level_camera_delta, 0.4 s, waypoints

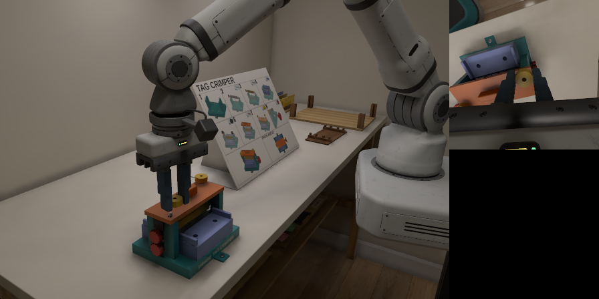R -78 296 565, 1 100 0, -70 1 -72, 26. Base. Camera 437, 1 34 94, 100 -2 0

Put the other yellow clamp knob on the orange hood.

R500506500499499501476 B500500500
